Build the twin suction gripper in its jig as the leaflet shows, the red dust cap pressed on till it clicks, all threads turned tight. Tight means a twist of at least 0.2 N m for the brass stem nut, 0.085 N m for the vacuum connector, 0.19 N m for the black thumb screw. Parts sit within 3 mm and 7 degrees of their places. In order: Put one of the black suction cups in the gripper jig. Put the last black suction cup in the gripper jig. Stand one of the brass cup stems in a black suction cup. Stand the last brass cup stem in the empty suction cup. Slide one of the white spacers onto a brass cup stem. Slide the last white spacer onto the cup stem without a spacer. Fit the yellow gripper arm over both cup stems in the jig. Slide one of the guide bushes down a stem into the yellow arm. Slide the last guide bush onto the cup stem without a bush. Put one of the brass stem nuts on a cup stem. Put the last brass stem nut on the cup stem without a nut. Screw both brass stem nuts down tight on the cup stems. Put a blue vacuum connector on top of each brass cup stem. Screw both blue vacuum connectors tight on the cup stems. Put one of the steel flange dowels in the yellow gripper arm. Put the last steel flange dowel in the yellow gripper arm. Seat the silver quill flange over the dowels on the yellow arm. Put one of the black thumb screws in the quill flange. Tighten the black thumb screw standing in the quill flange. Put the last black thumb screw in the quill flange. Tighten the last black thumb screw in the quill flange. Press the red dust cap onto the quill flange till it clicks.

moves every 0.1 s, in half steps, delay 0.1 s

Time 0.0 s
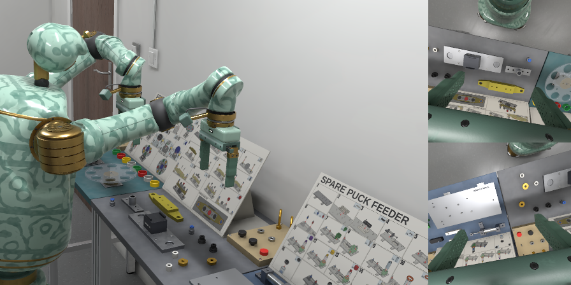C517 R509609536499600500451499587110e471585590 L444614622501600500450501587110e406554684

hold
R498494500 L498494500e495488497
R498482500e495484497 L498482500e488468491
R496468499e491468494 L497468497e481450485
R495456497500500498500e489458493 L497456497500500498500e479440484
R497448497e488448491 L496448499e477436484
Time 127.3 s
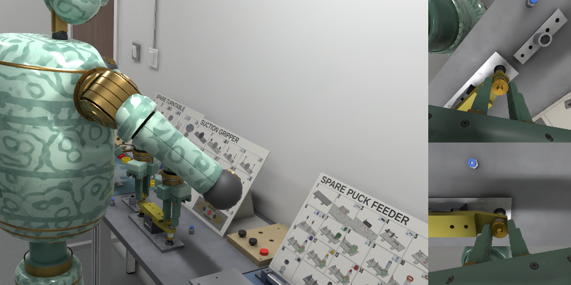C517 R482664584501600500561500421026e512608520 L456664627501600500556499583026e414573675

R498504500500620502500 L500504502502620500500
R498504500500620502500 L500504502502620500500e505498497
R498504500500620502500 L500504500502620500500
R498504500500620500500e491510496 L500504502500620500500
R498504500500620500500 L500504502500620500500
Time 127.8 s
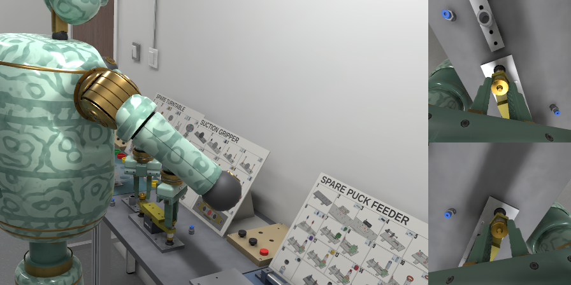C517 R482664584501600500456501410025e512609519 L456664627501600500599499486026e414573675

R500504500500620502500 L500504502500620500500
R500504500500620502500 L500504500502620500500
R498504500500618502500 L500504500500618500500
R498504500500618500500e493510496 L500504500500620500500
R498504500500620500500 L500504500500620500500
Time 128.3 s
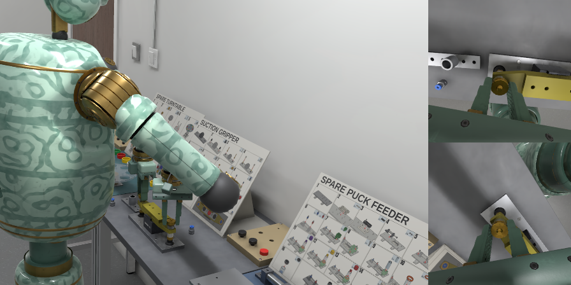C517 R482664584501600500400501500025e511610519 L456664627501600500531500405026e413574675

R498504500500620502500 L500504500500620500500
R498504500500620502500 L500504500500620500500
R498504500500620502500 L500504502500618500500e500500500
R498504500500592500500 L498504501500592500500
R498504500500546500500 L500504500500546500500
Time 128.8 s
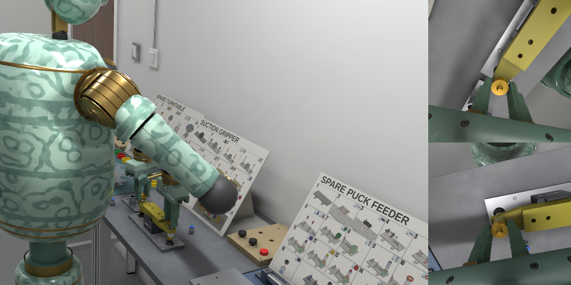C517 R482665584501600500454501589025e510611519 L456664627501600500431501428026e413574675

L500504500
L500504500500502500500
hold
hold
R499504498501500502510 L498504500500500500510
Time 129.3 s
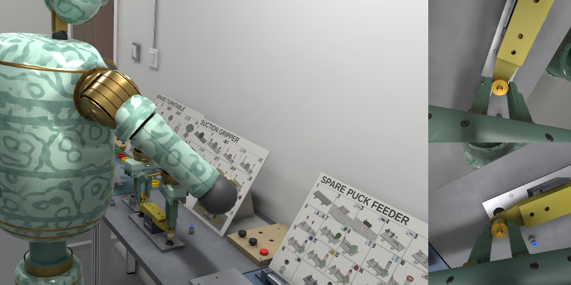C517 R482665584502600500464501593025e510611519 L456664627501600500423501437026e413574675

R499504498501500502509 L498504500500500500508
R500502500500500500500
L500500500
R498498500500474500500 L500498500500472500500
R498496500500426500500e498502500 L500498500500426500500
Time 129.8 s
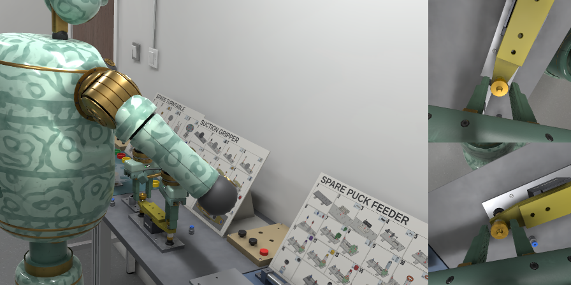C517 R482665584501600500462501592034e510612519 L455665627501600500424501435034e413575675

R500496500500392500500 L500496500500394500500
R500496500500382500500 L500496500500382500500
R500496498500382500500 L500496500500382500500
R499498498500382500500 L498498500500382500500
R500500500500380498500e500500500 L499498498500382500500
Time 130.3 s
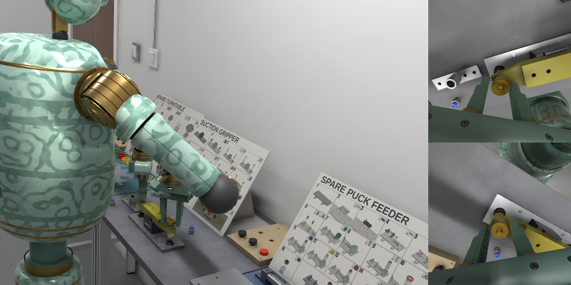C517 R482664584501600500402501518034e511611519 L456664628501600500514500401034e413574675

R500500500500382498500 L500500500500382500500
R498500500500382500500 L500500500500382500500
R500498500500382500500 L500500500500380500500
R500500500500382500500e500500500 L500500500500382500500
R498500500500382500500 L498500500500382500500
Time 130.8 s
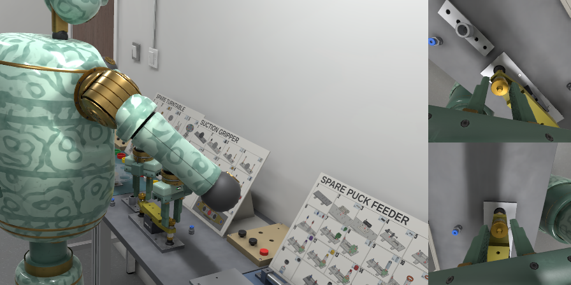C517 R482664584501600500440501420034e511610519 L456664627501600500595499469034e413573675

R498500500500382500500 L498498500500382500500
R500498500500380500500 L500498500500380500500
R500500500500382500500e500500500 L500500498500382500500
R500500500500382498500 L500500498500382500500
R500500500502382499500 L500500500500382500500
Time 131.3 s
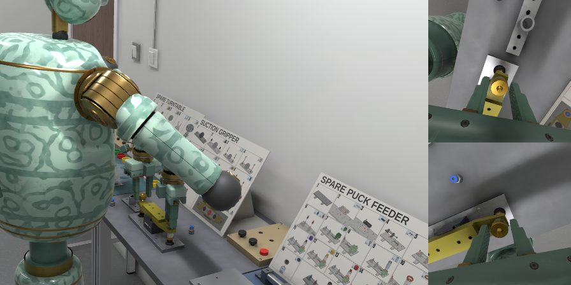C517 R482664584500600499545499411034e512609519 L456664627501600500571499571034e414573675

R500498500500382500500 L498500500500382500500
R499498498500382500500 L498500500500382500500
R498500500500382500500e500502498 L500498500498382500500
R500500500500380500500 L500498500498380500500
R500500500500380500500 L498500500500380500500
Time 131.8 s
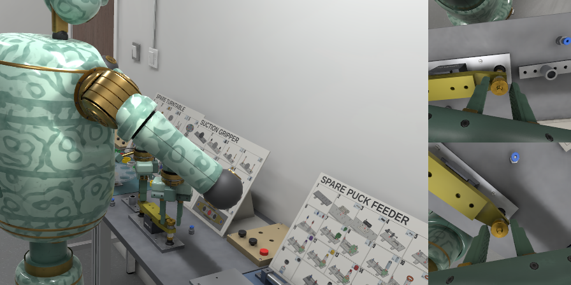C517 R482664584501600500600499501034e512608520 L456664627501600500468500595034e414572675

R500498500500408500466 L498500500500408500466
R500498500500456500500 L500498500500456500500
hold
hold
R500500498500526500500 L499500498500526500500
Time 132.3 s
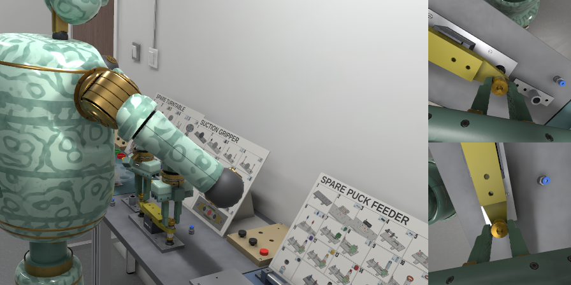C517 R482664584501600500586499552026e513608520 L456664628501600500424501565026e415572675

R500502500500574500500e495506497 L499502498500574500500
R498504500500608500500 L500502500500606500500
R498504500500618500500 L500504500500618500500
R498506500500618500500 L500506500500618500500
R500506500500620500500e493510496 L500506500500620500500
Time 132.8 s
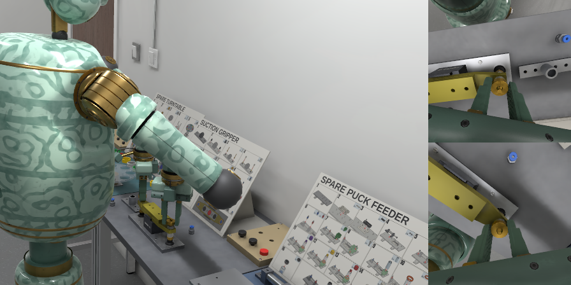C517 R482664584501600500597499475026e512608520 L456664627501600500494500600026e414573675

R500506498500620500500 L500506500500620500500
R499506498500620502500 L498506500500618500500e502500499
R498504500500620502500 L498506500500618500500
R500504500500618500500 L500504500502618500500
R500504500500620500500 L500504500502620500500
